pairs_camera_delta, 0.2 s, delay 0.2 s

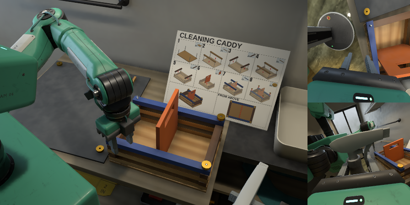R 141 197 531, -83 -35 43, 55 -43 71, 51. L -89 117 809, 2 74 67, 72 -47 51, 42. Base. Camera 818, -2 -74 -67

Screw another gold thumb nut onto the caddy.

R: position x=+0 y=+0 z=+0 rotation rx=-0.2 ry=+0.0 rz=+0.0 grip=-5 | L: position x=-68 y=-21 z=+67 rotation rx=-0.3 ry=-13.3 rz=-11.5 | base forward=+0 left=+0 turn_left=+0.0
